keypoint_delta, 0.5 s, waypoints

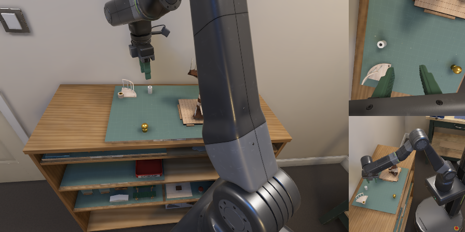R -83 385 666, 8 100 3, 42 -1 -91, 44. Base. Camera 1409, 5 67 74, 100 -7 0

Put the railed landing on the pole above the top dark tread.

R389558541478500489486500493 B500500500
